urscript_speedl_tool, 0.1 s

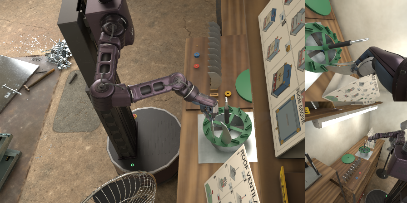R 25 1131 792, 11 86 -51, 99 -10 4, 0, tips 13 33 104, 14 43 105, 6 38 54, -8 35 48, -18 34 44. Base. Camera 1356, -14 77 62, 98 18 0

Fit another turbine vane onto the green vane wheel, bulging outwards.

speedl(in_tool([0.001, 0.010, 0.035, 0.00, 0.00, 0.00]), a=5)
rq_move(255)
set_thumb([0.000, 0.000, 0.000])
set_index([0.000, 0.000, 0.000])
set_middle([0.000, 0.000, 0.000])
set_ring([0.000, 0.000, 0.000])
set_little([0.000, 0.000, 0.000])
set_base([0.000, 0.000, 0.00])
